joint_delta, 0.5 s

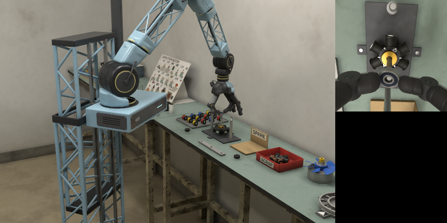R joints -55 38 10 111 -12 32 22, 338 556 126, 0 1 -100, 62 79 1, 22, tips 0 -26 159, 30 96 176, 0 19 158, -30 95 176. Torso joints 561. Base. Camera 969 -1486 793, -40 87 -30, 91 42 -1

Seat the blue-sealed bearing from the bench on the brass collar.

R500493501501502506499507t500497500i500500500m500503500r500501499 B500500500
